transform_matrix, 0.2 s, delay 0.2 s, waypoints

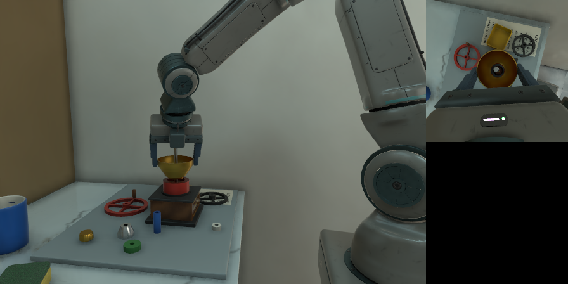R 510 -131 155, 21 -46 -87, -91 -42 0, 87. Camera 257 504 316, 24 -96 -17, -97 -25 1
matrix: 0.358 -0.910 0.210 0.510 -0.787 -0.415 -0.456 -0.131 0.502 -0.002 -0.865 0.155; gripper: 0.087

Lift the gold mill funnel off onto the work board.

matrix: 0.358 -0.910 0.209 0.508 -0.788 -0.414 -0.455 -0.130 0.501 -0.002 -0.866 0.240; gripper: 0.077
